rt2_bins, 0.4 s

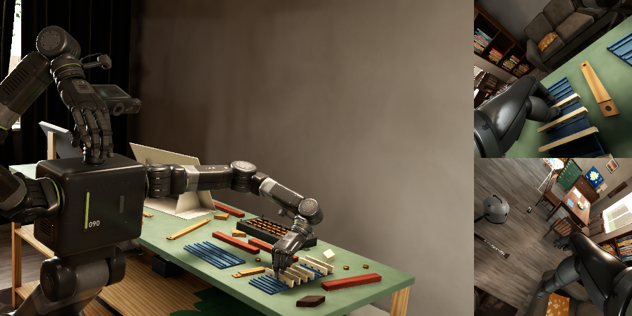R 422 -272 1362, 0 0 -100, 100 0 0, 96, tips 15 -12 123, 21 106 124, 4 106 125, -13 107 122, -28 104 102. L 404 434 896, 0 -8 -100, 4 100 -8, 0, tips 15 -35 125, 16 -53 126, 6 -43 73, -10 -40 65, -21 -39 58. Base. Camera 1371 -877 1572, -66 73 -19, 73 68 7

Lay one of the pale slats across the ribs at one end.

0 128 128 128 128 128 128 0 128 128 128 128 128 128 128 128 128 128 128 128 128 128 128 128 128 132 128 128 128 254 128 128 128 128 128 128 128 128 127 128 128 128 128 127 127 128 128 128
